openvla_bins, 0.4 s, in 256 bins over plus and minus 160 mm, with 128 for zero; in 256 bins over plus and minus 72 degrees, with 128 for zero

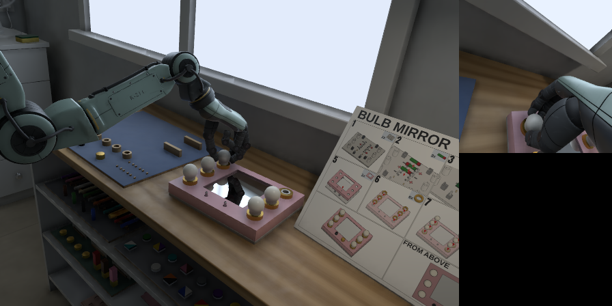R -15 5 989, -8 90 43, 97 -3 25, 25, tips 17 33 148, 31 76 150, 9 78 150, -13 52 67. Base. Camera 498, 9 -90 -43

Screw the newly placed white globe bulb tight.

128 128 128 123 178 152 20 129 128 128 128 128 128 128 127 128 128 128 128 128 128 128
